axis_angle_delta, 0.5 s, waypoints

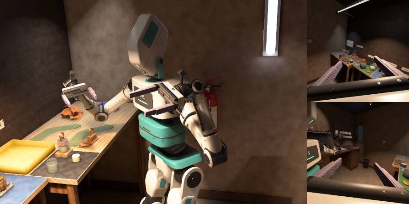R 432 -122 370, 7 99 -13, 99 -9 -11, 128. L 369 397 478, 100 -6 -7, -3 -96 29, 128. Base. Camera 954 1556 921, -46 -83 -32, -86 50 -6

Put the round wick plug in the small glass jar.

right position: 0.9 4.5 -8.6; rotation: -0.74 0.60 -0.29 32.3
left position: 0.0 0.0 0.0
